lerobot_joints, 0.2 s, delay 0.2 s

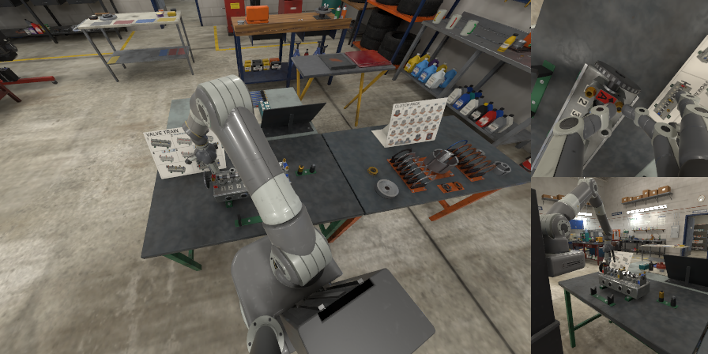R joints -9 45 4 91 -17 52 -15, 653 123 204, 0 0 -100, 97 26 0, 7, tips 0 -17 176, 30 100 175, 0 14 178, -30 99 175. Torso joints 901. Base. Head -26 55. Camera 5 125 959, 52 -26 -82, -44 -90 0
{"j1.pos": -8.9, "j2.pos": 44.9, "j3.pos": 3.9, "j4.pos": 90.6, "j5.pos": -17.3, "j6.pos": 51.7, "j7.pos": -14.5, "grip.pos": 5, "thumb_x.pos": 0.0, "thumb_y.pos": -16.9, "thumb_z.pos": 175.6, "index_x.pos": 30.3, "index_y.pos": 99.7, "index_z.pos": 174.7, "middle_x.pos": 0.0, "middle_y.pos": 13.6, "middle_z.pos": 177.8, "ring_x.pos": -30.3, "ring_y.pos": 99.4, "ring_z.pos": 174.7, "t1.pos": 900.9, "forward.pos": 0.0, "left.pos": 0.0, "turn_left.pos": 0.0, "pan.pos": -26.3, "tilt.pos": 54.8}

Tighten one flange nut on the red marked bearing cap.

{"j1.pos": -18.3, "j2.pos": 45.4, "j3.pos": -9.3, "j4.pos": 90.3, "j5.pos": -4.6, "j6.pos": 52.5, "j7.pos": 30.3, "grip.pos": 0, "thumb_x.pos": 0.0, "thumb_y.pos": -9.8, "thumb_z.pos": 173.0, "index_x.pos": 30.3, "index_y.pos": 99.3, "index_z.pos": 174.9, "middle_x.pos": 0.0, "middle_y.pos": 2.7, "middle_z.pos": 173.7, "ring_x.pos": -30.3, "ring_y.pos": 98.3, "ring_z.pos": 175.2, "t1.pos": 900.8, "forward.pos": 0.0, "left.pos": 0.0, "turn_left.pos": 0.0, "pan.pos": -26.2, "tilt.pos": 54.9}
